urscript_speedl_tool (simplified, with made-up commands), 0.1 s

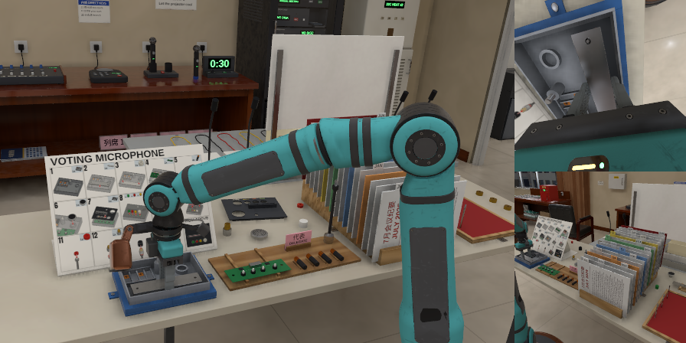R -169 695 1029, 0 100 0, 41 0 -91, 40. Base. Camera 737, 2 37 93, 100 -7 0

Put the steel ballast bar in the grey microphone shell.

speedl(in_tool([-0.004, 0.002, 0.024, 0.00, 0.00, 0.00]), a=5)
rq_move(184)
set_base([0.000, 0.000, 0.00])
